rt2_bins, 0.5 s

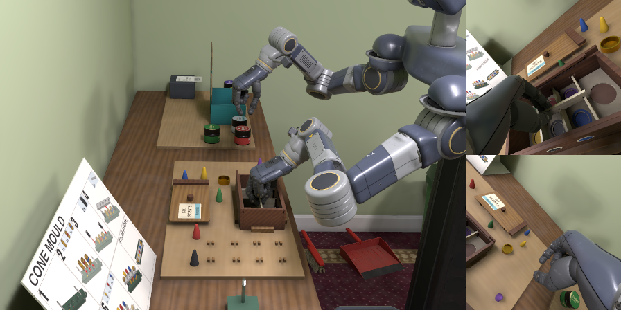R 480 -250 218, 0 0 -100, 96 27 0, 6, tips 15 32 125, 16 61 125, 6 43 75, -10 40 66, -21 39 60. L 450 9 57, 8 2 -100, -99 -9 -8, 0, tips 15 -39 124, 23 -52 126, 6 -54 125, -10 -42 56, -22 -41 51. Base. Camera 602 1225 755, -5 -91 -42, -100 4 4

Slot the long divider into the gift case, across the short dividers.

0 128 128 128 128 128 128 239 128 128 128 128 128 128 128 128 128 128 128 128 128 128 128 128 128 118 128 128 128 255 128 128 128 128 128 128 128 128 128 128 128 128 128 128 128 128 128 128
